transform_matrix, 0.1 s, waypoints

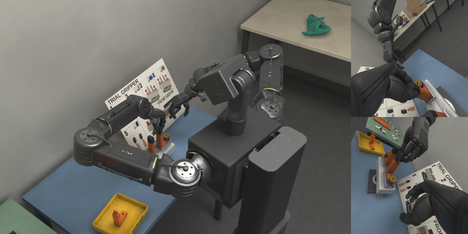R 455 -159 946, 0 0 -100, 58 82 0, 34, tips 12 16 104, 20 62 106, 5 63 106, -8 33 55, -18 32 50. L 431 -14 975, -3 1 -100, -13 99 1, 10, tips 14 -27 105, 18 -50 106, 3 -49 105, -8 -34 55, -18 -33 50. Base. Camera -456 753 2035, 55 -53 -65, -70 -71 -1
right matrix: -0.817 0.577 0.001 0.455 0.577 0.817 -0.001 -0.159 -0.001 0.000 -1.000 0.946; gripper: 0.034; thumb: 0.012 0.016 0.104; index: 0.020 0.062 0.106; middle: 0.005 0.063 0.106; ring: -0.008 0.033 0.055; little: -0.018 0.032 0.050
left matrix: -0.991 -0.128 -0.030 0.431 -0.128 0.992 0.008 -0.014 0.028 0.012 -1.000 0.975; gripper: 0.010; thumb: 0.014 -0.027 0.105; index: 0.018 -0.050 0.106; middle: 0.003 -0.049 0.105; ring: -0.008 -0.034 0.055; little: -0.018 -0.033 0.050
base: 0.000 0.000 0.000

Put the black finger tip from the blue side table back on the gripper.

right matrix: -0.817 0.577 0.001 0.455 0.577 0.817 -0.001 -0.158 -0.001 0.000 -1.000 0.946; thumb: 0.011 0.016 0.104; little: -0.018 0.033 0.050
left matrix: -0.992 -0.127 -0.024 0.430 -0.127 0.992 0.015 -0.014 0.022 0.018 -1.000 0.964; gripper: 0.000; thumb: 0.015 -0.045 0.099; index: 0.017 -0.040 0.102; middle: 0.004 -0.042 0.103; little: -0.018 -0.033 0.051
